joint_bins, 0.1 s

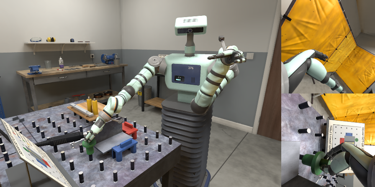R joints 56 25 -28 63 26 -79 25, 693 -262 874, 15 -58 -80, 96 28 -2, 17, tips 13 24 104, 18 53 105, 4 54 105. L joints 61 -10 30 135 21 -107 97, 532 259 1266, 88 -46 -8, -47 -88 -5, 81, tips 13 10 103, 18 -89 104, 3 -89 105. Torso joints 249. Base. Camera 1181 337 1313, -81 -51 -28, -53 85 -1

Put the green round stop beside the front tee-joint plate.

127 128 128 129 128 128 128 7 128 128 128 128 128 128 128 128 128 128 128 128 128 128 128 128 255 128 128 128 128 128 128 128 128 128 128 128 128 128
